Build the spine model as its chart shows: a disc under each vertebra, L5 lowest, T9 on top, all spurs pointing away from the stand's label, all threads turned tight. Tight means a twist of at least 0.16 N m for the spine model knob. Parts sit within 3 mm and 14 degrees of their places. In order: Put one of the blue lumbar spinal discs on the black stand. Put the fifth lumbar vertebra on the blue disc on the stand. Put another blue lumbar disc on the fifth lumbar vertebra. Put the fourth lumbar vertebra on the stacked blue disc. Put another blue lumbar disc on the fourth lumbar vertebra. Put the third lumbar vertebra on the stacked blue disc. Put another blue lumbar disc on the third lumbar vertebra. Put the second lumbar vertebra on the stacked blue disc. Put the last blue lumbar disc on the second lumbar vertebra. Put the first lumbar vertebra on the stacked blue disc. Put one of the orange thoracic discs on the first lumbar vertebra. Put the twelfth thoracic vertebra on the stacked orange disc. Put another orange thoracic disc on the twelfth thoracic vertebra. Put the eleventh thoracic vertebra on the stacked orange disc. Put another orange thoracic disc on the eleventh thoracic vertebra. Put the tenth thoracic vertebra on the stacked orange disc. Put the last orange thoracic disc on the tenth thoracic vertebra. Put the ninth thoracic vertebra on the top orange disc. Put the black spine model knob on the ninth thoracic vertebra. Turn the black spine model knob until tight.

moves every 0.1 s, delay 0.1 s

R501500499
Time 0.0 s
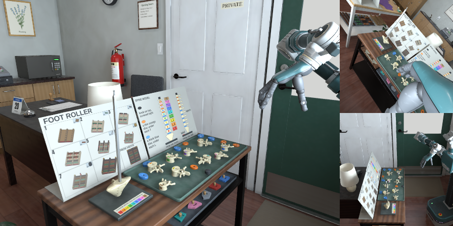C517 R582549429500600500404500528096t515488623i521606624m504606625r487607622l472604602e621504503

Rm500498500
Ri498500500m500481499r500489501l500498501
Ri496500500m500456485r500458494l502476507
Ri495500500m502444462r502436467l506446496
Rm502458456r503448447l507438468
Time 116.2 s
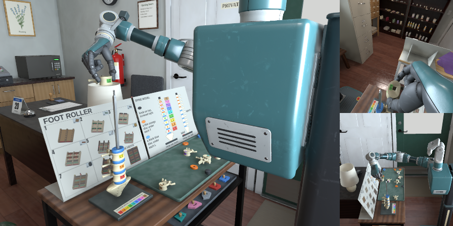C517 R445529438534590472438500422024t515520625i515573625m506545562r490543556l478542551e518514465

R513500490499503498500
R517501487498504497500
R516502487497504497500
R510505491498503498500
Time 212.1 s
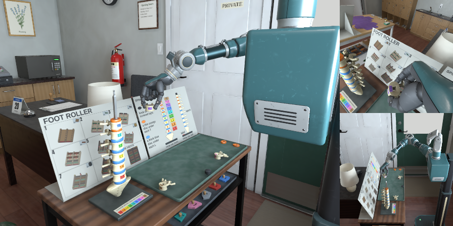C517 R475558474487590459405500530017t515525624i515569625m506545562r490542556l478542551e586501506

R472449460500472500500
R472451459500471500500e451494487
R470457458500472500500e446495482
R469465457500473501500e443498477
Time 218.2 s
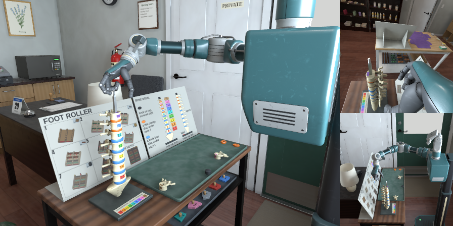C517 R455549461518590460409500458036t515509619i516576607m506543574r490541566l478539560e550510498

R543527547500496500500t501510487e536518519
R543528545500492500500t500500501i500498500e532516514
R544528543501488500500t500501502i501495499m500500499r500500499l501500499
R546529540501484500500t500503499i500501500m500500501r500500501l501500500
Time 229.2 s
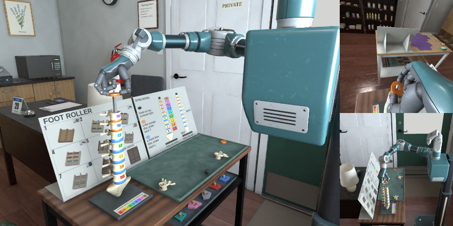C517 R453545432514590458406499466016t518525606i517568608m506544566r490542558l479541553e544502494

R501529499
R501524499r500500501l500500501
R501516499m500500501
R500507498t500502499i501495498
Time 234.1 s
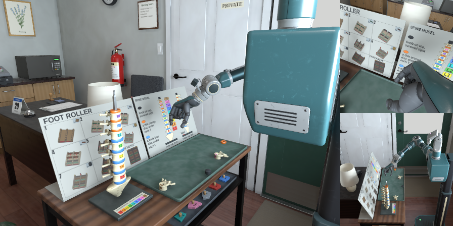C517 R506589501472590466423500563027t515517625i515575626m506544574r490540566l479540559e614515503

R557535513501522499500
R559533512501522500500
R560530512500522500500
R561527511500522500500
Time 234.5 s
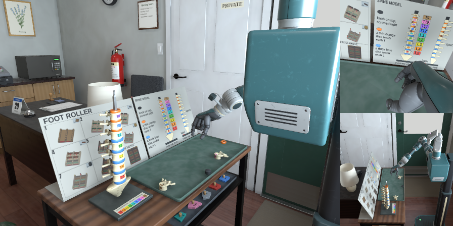C517 R533604507462590478449500586027t515517625i515575626m506544574r490540566l479540559e635519493

R560525510500522500500
R555521508500520500500
R548518508500517500500
R535512505500512500500
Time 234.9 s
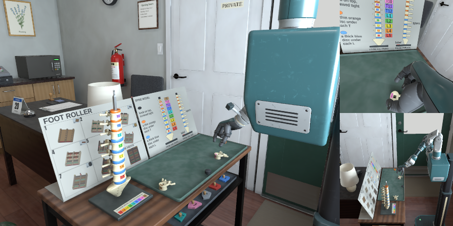C517 R553612510458590488472500596027t515517625i515575626m506544574r490540566l479540559e642516488

R522508503500508499500
R511504501
hold
hold
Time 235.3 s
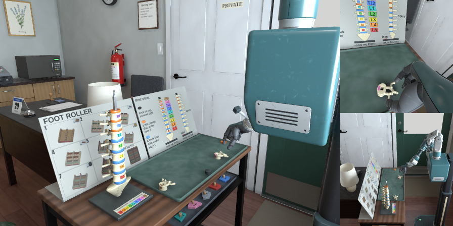C517 R562616511457590492482500598027t515517625i515575626m506544574r490540566l479540559e645514486

R499499499
R498500499
R493503499
R488508499
R481514499
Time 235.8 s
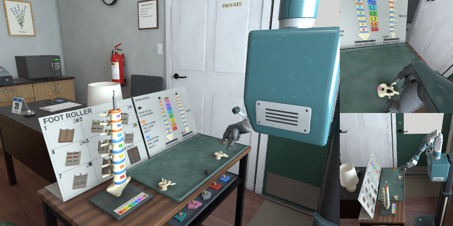C517 R560617511457590492482500598027t515517625i515575626m506544574r490540566l479540559e644515486

R477518499
R481521499
R490522499
R498518498
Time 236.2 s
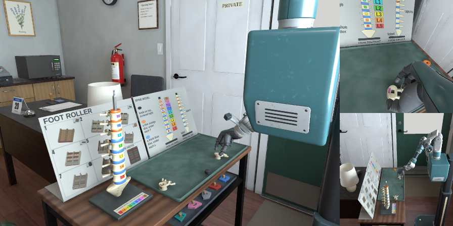C517 R552625511457590491481501598027t515517625i515575626m506544574r490540566l479540559e635521493

R500512499
R501506499
hold
hold
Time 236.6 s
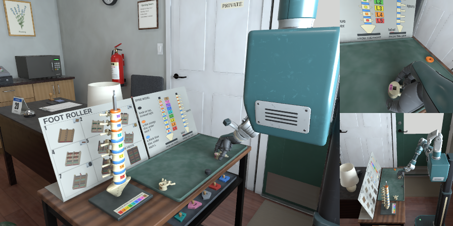C517 R552629511457590492482500598027t515517625i515575626m506544574r490540566l479540559e631524495

hold
hold
hold
R500498500
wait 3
Rt500505500i500495500
hold
Rt500505500i500494500
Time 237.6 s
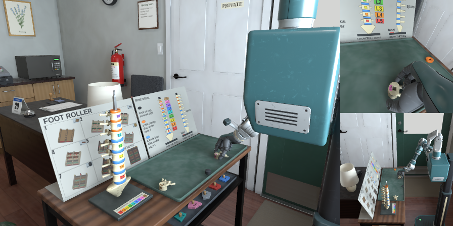C517 R552629512457590492482500598026t515518625i516574626m506544574r490540566l479540559e631524495

Rt500505500i500494500
Rt499505500i499494500
Rt500501499i500498499
Rt500506498i500493498m500500499r500500499
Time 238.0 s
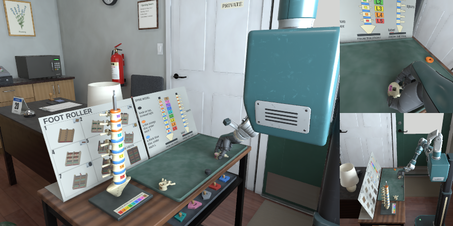C517 R552629512457590492482500598018t515523625i515569626m506544574r490540566l479540559e631524495

Rt501512497i502488497m500500497r500500497l500500497
Rt501515496i502486496
Rt501515497m500500497r500500497l501500497
R500495499i502486496m500500497r500500497l501501498
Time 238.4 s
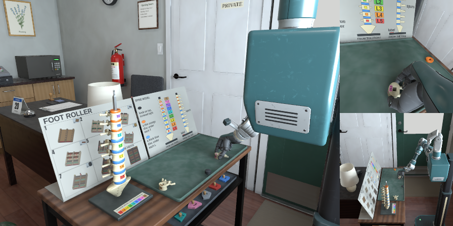C517 R552629512457590492482500598016t515524624i515567625m507544571r490540563l479540557e631524495

R500489499m500500497l501501498
R498477498501499501500m500500497r500500497l500500498
R496465496500498500500m500500497r500500497l500500498
R487458489500493500500
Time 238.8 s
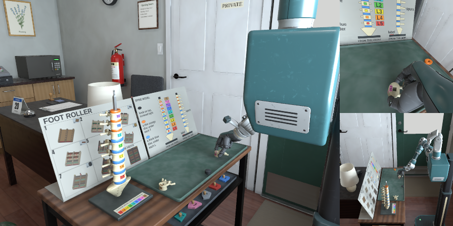C517 R552623512457590492481500598016t515524624i516567625m507544568r490540560l479540554e636520492

R471456479500485500500m500500497r500501497l500501498
R458457471500479500500
R453458468500477500500
R452459467500476501500m500501498r499501499l500501499
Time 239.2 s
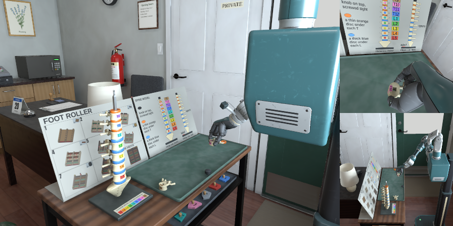C517 R539605503460590483460500592016t515524624i516567625m507544565r491541557l479541552e637518491

R453459467500476501500
R453458467500476500500e477499514
R453457467500475500500r500502499e470495517
R453457468500474500500
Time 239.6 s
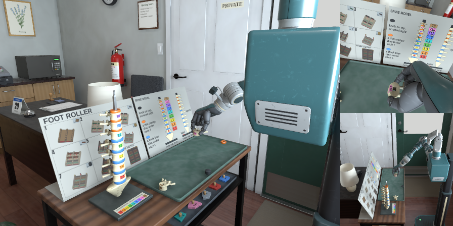C517 R520589491468590470432500574017t515524624i516567625m507545563r490542556l478542551e628518497

R453457468500474500500
R454456468500474500500
R454455468500473501500
R454455469500472501500
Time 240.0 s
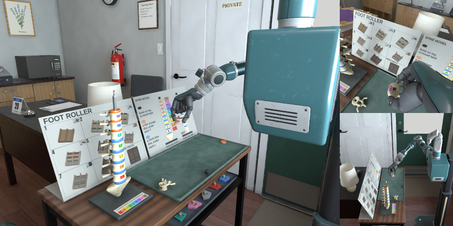C517 R503573481479590462413500548017t515524624i516567625m507545563r490543556l478542551e614515503

R454454469500472500500e441480506
R455454469500472500500
R455453468500472500500
R456454467499471501500
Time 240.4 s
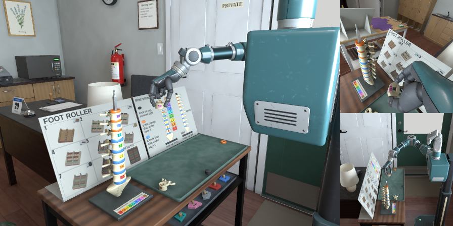C517 R484555469495590457401500511017t515524624i516567625m507545563r490543556l478542551e590507507

R455454467499471501500
R456459467500472501500e428492478
R457466464500472500500e426491469
R460475462500474500500e430494463
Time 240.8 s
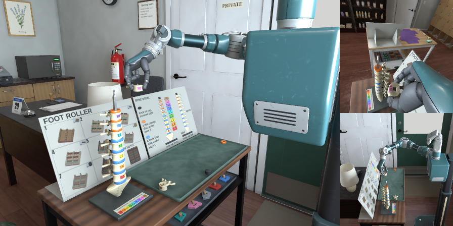C517 R465537458513590458404500471017t515524624i516567625m507545563r490543556l478542551e562504502

R463483461500477501500e437497459
R471490467500482501500
R480495476500487501500
R490498486500492500500
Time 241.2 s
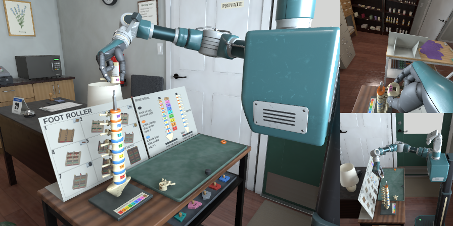C517 R449529443527590465421500439017t515524624i516567625m507545563r490543556l478542551e532502485

R496500494
Rt502515497
hold
hold
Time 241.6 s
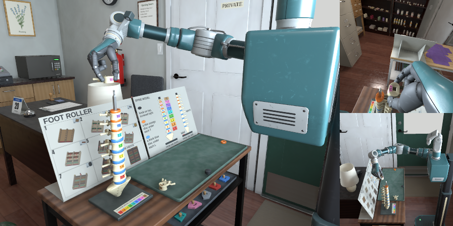C517 R447529441528590466424500435017t515524624i516567625m507545563r490543556l478542551e530502483

hold
hold
R500500497
hold
R501500497
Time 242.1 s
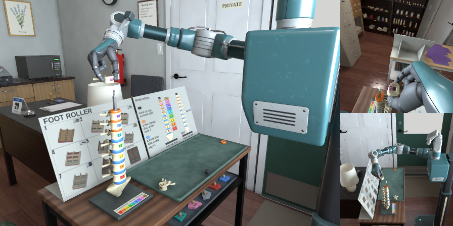C517 R447529441528590466423500436017t516524624i516567625m507545563r490543556l478542551e530502483

R501500498
hold
R501500498
R505501492499501499500
R510501487498502498500
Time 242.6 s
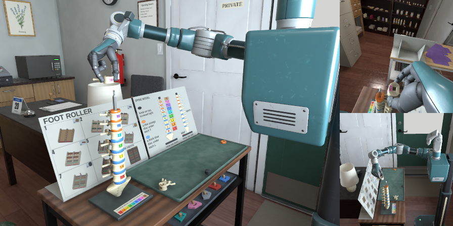C517 R447529441528590466423500436017t516524624i516567625m507545563r490543556l478542551e530502483

R514502483497502497500
R514503484497502497500
R509505488e503504504
R503506494499500499500e501502501
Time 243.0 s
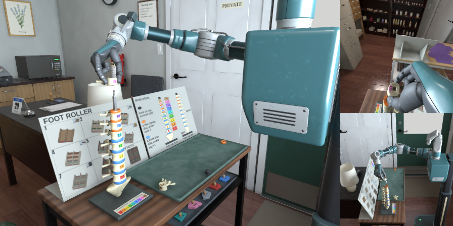C517 R452530434530587462422500438017t516524624i516567625m507545563r490543556l478542551e533504486

R500509497e498503499
R500511498
R501512499
R501512499
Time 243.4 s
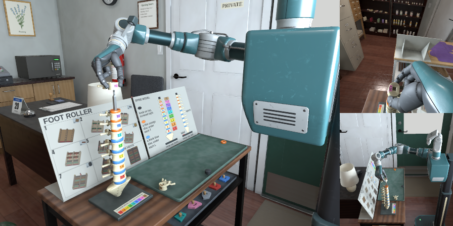C517 R452534433531587461422500438017t516524624i516567625m507545563r490543556l478542551e534506487

R500514499
R500516499
R500521499
R500525499
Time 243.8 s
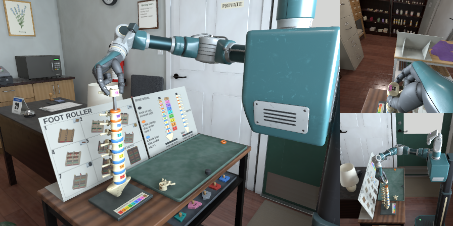C517 R452539433531587461422500438017t517524624i516567625m507545563r490543556l478542551e534508487

R500522500
R500515500e500506500
R500507500
hold
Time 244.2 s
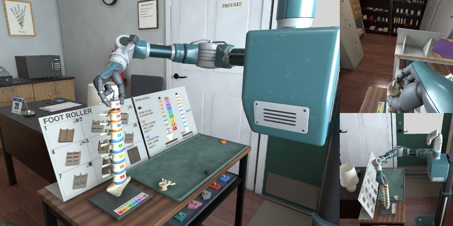C517 R452547433531587461422500437017t517524625i516567625m507545563r490543556l478542551e534513488

hold
hold
Rt499514496
Rt498509498i500493499
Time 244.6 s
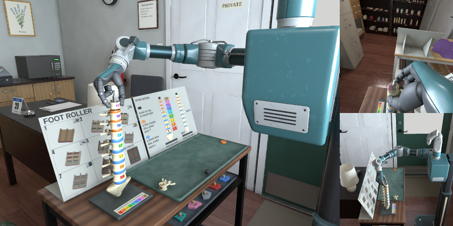C517 R452548433531587461422500437017t517524624i516567625m507545563r490543556l478542551e534513488

Rt498495502i499507502m500499503r500499501
Rt498479502i499526501m500500506r500497503l501499502
Rt499468499i500530499m500500506r500498506l501499503
R500500498t500471497i500526497m500500506l500499505
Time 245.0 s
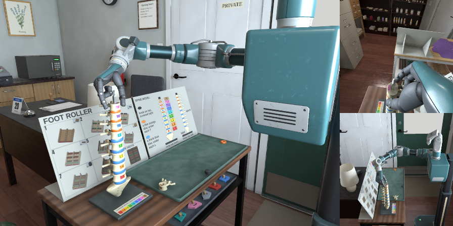C517 R452548434531587461422500438045t515507627i515589627m507544568r490541559l479541553e534513488

Rt501482497i501514498m500500505r500499504l500499503
Rt500491498i500507499m500499505r500500502
Ri500505499r500500502l500500502
Rr500500502l500500502
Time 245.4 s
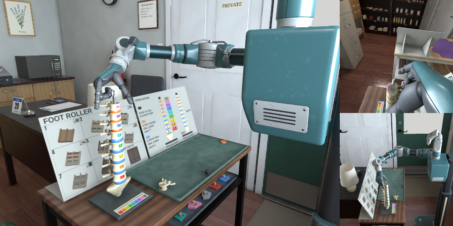C517 R452548434531587461422500438071t515488623i515605624m507543574r490541563l478540557e534513488

Rr500500502
R500498499t500507501i500497501r500500503l501499502
R498492501t500511502i500491502r500500502
R494485505t500513501i500489502
R487479513t500511498i500488500
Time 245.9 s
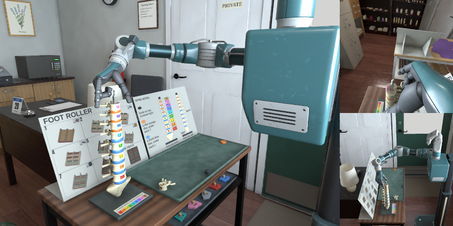C517 R451546434531587461422500438060t515496625i515599625m507543574r490540566l479539559e534512487

R482477523t500510493i500489494
R486482535500502501500t500511486i500490489
R497493543500504500500t501510484i501489483e502495502
R518507548500506500500t501509488i501490487e523502522
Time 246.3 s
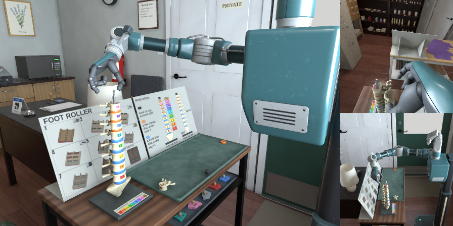C517 R446539446530587460421500439037t516511615i515584618m507543574r490540566l479539559e530509484

R537518546501507501500t500503496i500500501e545510538
R548525545501509501500t500505498i500499502m500500498r500500499l500500499e556516542
R549525544500509500500t500502499i501498498m499500500r499500500l500500501e558515536
R547528543500509499500t500503499i500498494r499500500e556517527
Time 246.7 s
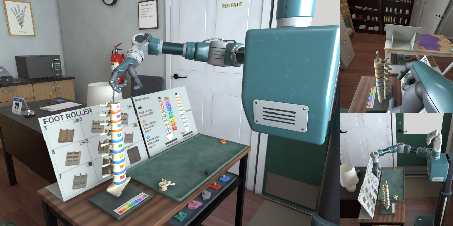C517 R464548467525587457414500449027t516519607i516577611m506543573r490540566l479539559e553514500

R545525542501508500500i500499496m500500501r500500501l500500501e555513522
R547528542501508500500i500498499e555513517
R548526543500509500500t500501499i501495499m500500499r501500499l500500499e553512513
R547524543500509500500t500501500i500498500m500501500r500500499e553510508
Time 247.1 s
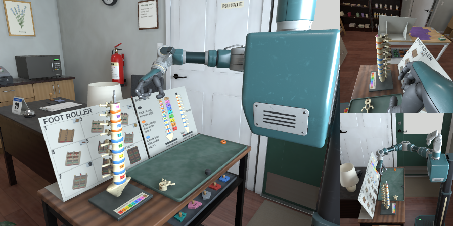C517 R481557482520587455409500459024t516520607i516575607m506543574r490540566l479539560e571518505

R547528543501508500500t500501500i500499500m500500499e547509505
R547526543501508500500t500504499i500497499m500500498r500500498l500500498
R547526544501508500500t501500500i500500501m500500501r500500501l500500501
R547525543500509500500t500499500m500500501r500500501
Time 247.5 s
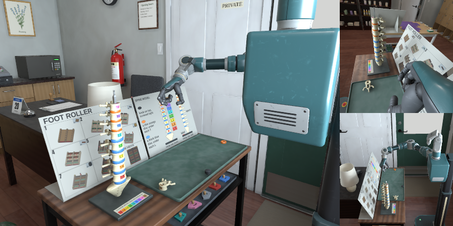C517 R501568500514588454404499470020t516522606i517572607m506544573r490540565l478539558e592521507

R547526543500509500500i500502501
R547526543501509499500e530502495
R547526544501508499500e525501494
R547526543501508500500e520502495
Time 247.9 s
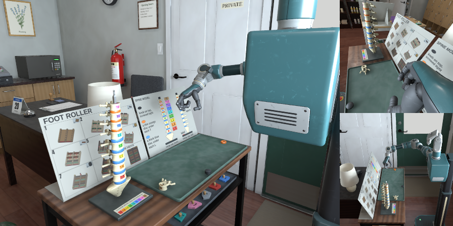C517 R521579517508588453401500483023t516521606i517573608m506544574r490540566l478539560e607523505

R547527543501508500500
R547526544501509500500
R547526543501509500500
R549528540501511500500
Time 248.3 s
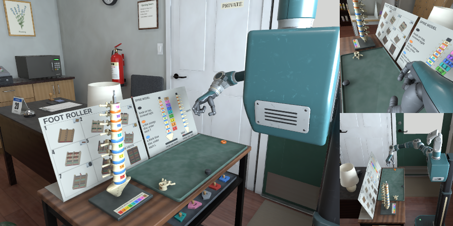C517 R543592537501588453400499497023t516521606i517573608m506544574r490540566l478539560e615526502

R550531534501514500500
R552536524501519499500
R552540514501524499500
R549543508502530499500
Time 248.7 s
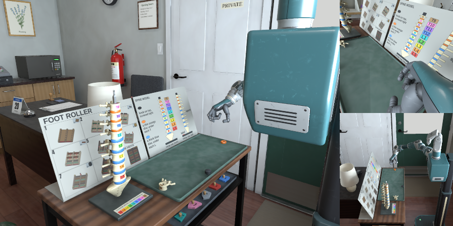C517 R561604547492588454402500517023t516521606i517573608m506544574r490540566l478539560e618529500

R542540508502533500500
R528530518502533499500e518507490
R513520528501531499500e507514492
R502510527501523499500e499516497
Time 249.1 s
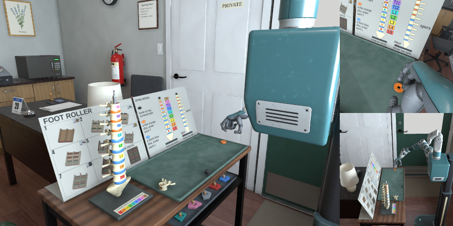C517 R576620555472589465422500563023t516520606i517573608m506544574r490540566l478539560e630531494

R497504520501514500500e495513499
R496499510501507500500e496509500
hold
hold
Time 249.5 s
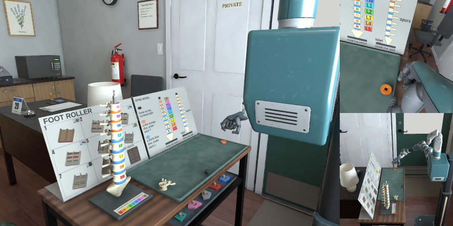C517 R575621561468590470431500573023t516520606i517573608m506544574r490540566l478539560e630534494

hold
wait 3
R499498499
hold
hold
